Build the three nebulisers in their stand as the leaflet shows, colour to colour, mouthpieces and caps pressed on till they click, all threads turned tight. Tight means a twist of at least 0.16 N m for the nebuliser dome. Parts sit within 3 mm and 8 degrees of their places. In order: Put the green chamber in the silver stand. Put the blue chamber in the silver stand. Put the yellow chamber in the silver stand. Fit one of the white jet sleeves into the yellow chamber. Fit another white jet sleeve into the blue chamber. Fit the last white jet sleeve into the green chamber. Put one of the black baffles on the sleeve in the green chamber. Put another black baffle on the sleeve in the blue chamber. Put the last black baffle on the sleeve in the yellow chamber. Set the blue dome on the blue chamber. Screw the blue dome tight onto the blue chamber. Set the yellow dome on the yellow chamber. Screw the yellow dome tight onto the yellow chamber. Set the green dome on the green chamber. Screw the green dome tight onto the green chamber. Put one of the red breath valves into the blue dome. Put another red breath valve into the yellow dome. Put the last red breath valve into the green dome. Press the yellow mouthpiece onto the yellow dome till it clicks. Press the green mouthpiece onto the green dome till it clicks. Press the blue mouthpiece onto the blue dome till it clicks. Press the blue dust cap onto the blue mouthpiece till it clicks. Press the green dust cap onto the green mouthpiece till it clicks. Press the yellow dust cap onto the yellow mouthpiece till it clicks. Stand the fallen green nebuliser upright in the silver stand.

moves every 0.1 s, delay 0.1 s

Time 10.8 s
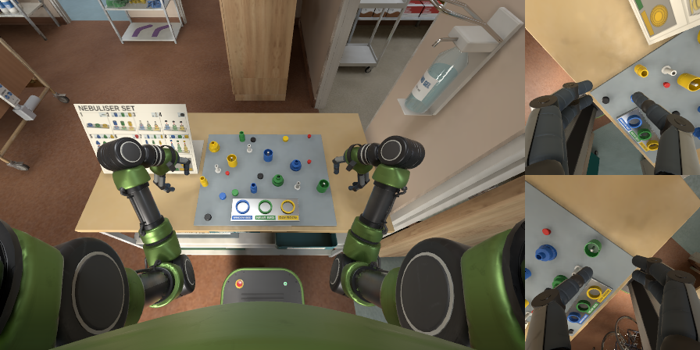C561 R569659336500600500565500424055t500463646i512535647m488535647e558655257 L424659334500600500564500577056t500537645i512464647m488464647e437656256 E500560

R492514507500494500500
R486528514499491499500
R482539518499489499500
R480545520499488499500
R481544519500488499500
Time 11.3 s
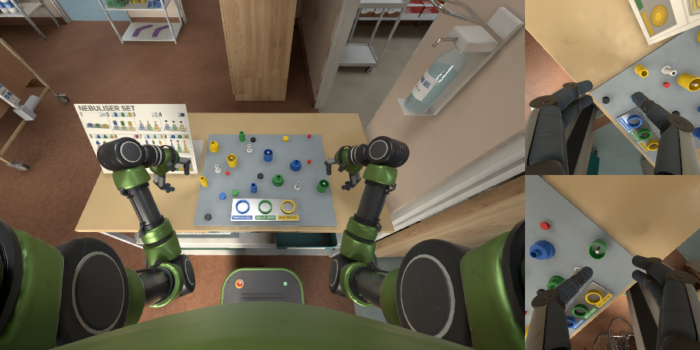C561 R565668340501600499572498431055t500463646i512535647m488535647e557656257 L424659334500600500564500577056t500537645i512464647m488464647e437656256 E500560

R485536515500489499500
R489527510500490499500
R494516505500493500500
R497508502
hold
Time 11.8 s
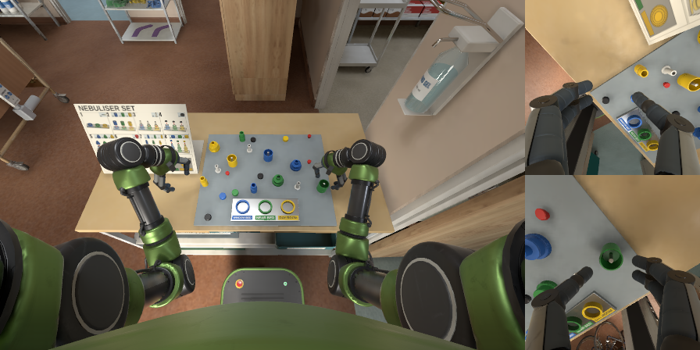C561 R560680345502600498581497441055t500463646i512535647m488535647e556656257 L424659334500600500564500577056t500537645i512464647m488464647e437656256 E500560

hold
hold
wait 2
R500506500t500502500i500499500m500499500
R500513500t500506499i500496500m500496500
R500520500t500502500i500499500m500499500
